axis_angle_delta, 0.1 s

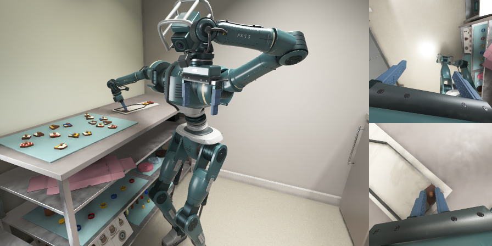R 57 -694 901, -37 15 -92, 36 93 0, 22. L 318 375 1180, 0 0 -100, 0 -100 0, 110. Base. Camera 755 809 1335, -62 -71 -32, -76 65 3

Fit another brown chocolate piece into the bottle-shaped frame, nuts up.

right position: 0.0 0.0 0.3
left position: 0.0 0.0 0.0
base: 0.0 0.0 0.0
